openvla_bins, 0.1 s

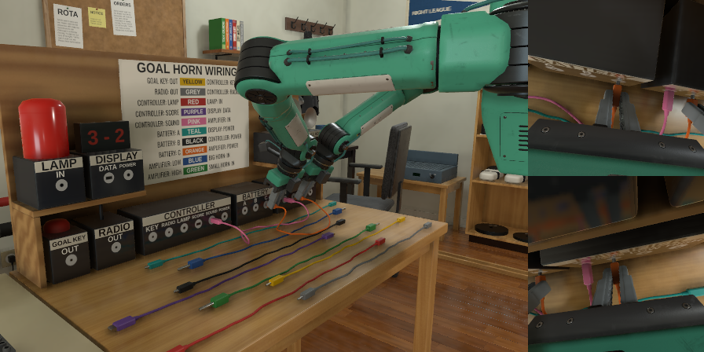R 113 59 1327, -43 80 42, 67 -3 74, 11. L 27 77 1230, -31 78 55, 66 -24 71, 11. Base. Camera 359, 0 -98 -19

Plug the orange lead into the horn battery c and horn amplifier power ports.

126 128 130 128 128 128 0 126 128 129 128 128 128 0 128 128 128
